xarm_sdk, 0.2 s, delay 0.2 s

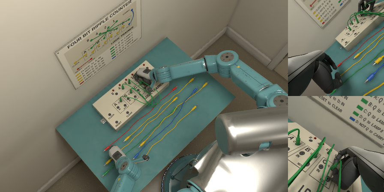R 610 -67 53, 1 17 -98, 100 -1 1, 0, tips 16 35 106, 23 55 109, 7 45 63. L 393 275 89, 0 0 -100, -100 -1 0, 4, tips 18 -33 107, 18 -61 108, 6 -43 74. Base. Camera 151 345 1387, 27 -26 -93, -69 -73 0
right.set_servo_cartesian([609.7, -67.0, 53.3, 179.6, -10.0, 89.7])
right.set_gripper_position(0)
right.move_thumb(15.6, 35.4, 105.7)
right.move_index(23.2, 55.3, 109.0)
right.move_middle(6.6, 44.6, 63.5)
left.set_servo_cartesian([393.1, 275.3, 89.5, 179.9, -0.2, -89.3])
left.set_gripper_position(37)
left.move_thumb(17.6, -33.0, 106.5)
left.move_index(18.2, -61.2, 107.8)
left.move_middle(6.5, -43.1, 73.9)
base.move(0.0, 0.0, 0.0)

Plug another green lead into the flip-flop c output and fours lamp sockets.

right.set_servo_cartesian([604.8, -59.6, 67.9, 181.3, -9.8, 90.4])
right.set_gripper_position(50)
right.move_thumb(17.6, 32.4, 106.7)
right.move_index(17.5, 62.9, 107.2)
right.move_middle(5.7, 43.4, 76.9)
left.set_servo_cartesian([392.6, 275.5, 89.7, 180.0, -0.3, -89.2])
left.set_gripper_position(38)
left.move_thumb(17.6, -33.2, 106.3)
left.move_index(18.2, -60.7, 107.6)
left.move_middle(6.5, -43.1, 73.5)
base.move(-0.1, 0.0, 0.0)
